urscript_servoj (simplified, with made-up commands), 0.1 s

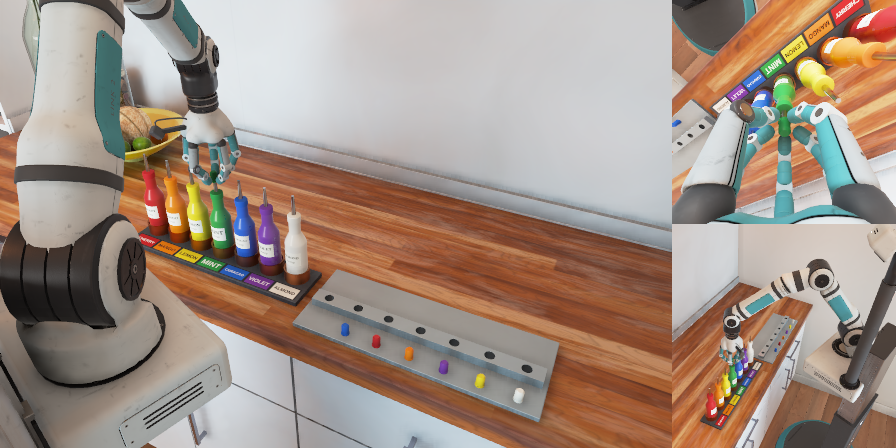R joints -45 31 98 0 51 26, 454 395 218, 0 0 -100, 95 33 0, 25, tips 0 -22 146, 19 -6 146, 11 17 146, -11 17 145, -19 -7 146. Torso joints 861. Base. Camera -40 -514 774, 56 60 -57, 73 -69 -1
servoj([-0.7848, 0.5438, 1.7077, 0.0015, 0.8881, 0.4513])
rq_move(215)
set_thumb([0.000, -0.022, 0.146])
set_index([0.019, -0.006, 0.146])
set_middle([0.011, 0.017, 0.146])
set_ring([-0.011, 0.017, 0.145])
set_little([-0.019, -0.007, 0.146])
set_torso([0.861])
set_base([0.000, 0.000, 0.0000])

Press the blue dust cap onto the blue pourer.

servoj([-0.7817, 0.4993, 1.7017, 0.0015, 0.9375, 0.4483])
rq_move(203)
set_thumb([0.000, -0.023, 0.146])
set_index([0.023, -0.007, 0.147])
set_middle([0.014, 0.020, 0.147])
set_ring([-0.014, 0.020, 0.146])
set_little([-0.022, -0.008, 0.146])
set_base([0.000, 0.000, 0.0001])
